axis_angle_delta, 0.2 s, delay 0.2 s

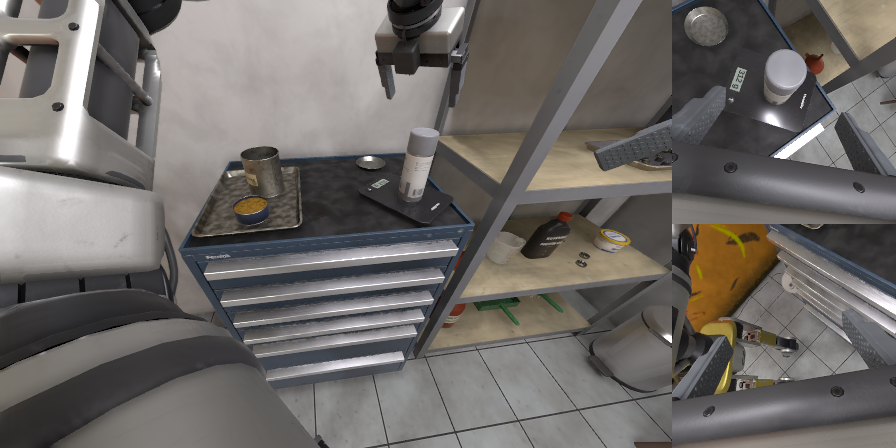R 370 -28 282, -27 70 -66, 96 21 -18, 110. L 568 240 278, 59 1 -81, 3 -100 1, 110. Camera 105 55 353, 59 50 -63, 64 -77 0

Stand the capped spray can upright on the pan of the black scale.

right position: 0.0 0.0 0.0
left position: -0.4 0.0 0.5; rotation: 0.06 0.96 0.27 0.1
